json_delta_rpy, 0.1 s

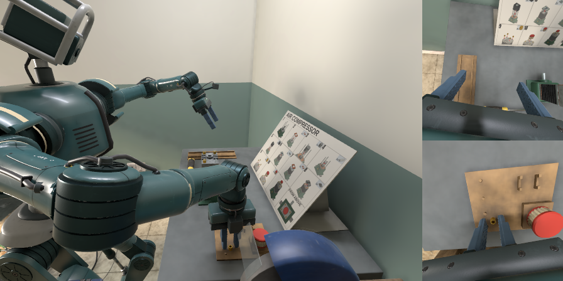R 500 -180 29, -1 0 -100, 99 13 -1, 22. L 490 308 212, 49 -9 -87, -18 -98 0, 98. Base. Camera 432 -598 497, 4 92 -38, 100 -5 -1

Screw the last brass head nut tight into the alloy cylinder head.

{"right": {"position": {"x": 0.0, "y": -0.1, "z": -0.8}}}
